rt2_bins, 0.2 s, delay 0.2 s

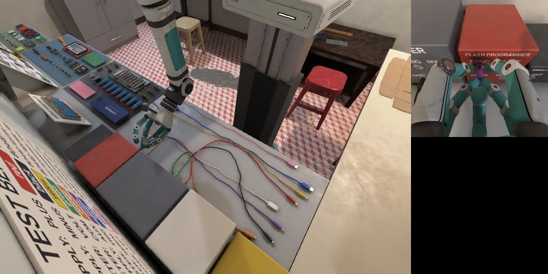R 609 -58 100, 86 10 -50, -33 -63 -70, 23, tips 0 -29 146, 28 -9 147, 4 7 146, 12 -17 93, -8 -2 146. Base. Camera 717 393 669, -40 -44 -80, -72 70 -3

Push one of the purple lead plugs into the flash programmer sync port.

0 127 128 128 128 128 128 221 128 128 128 128 128 128 128 128 128 128 128 128 128 128 128 128 128 128
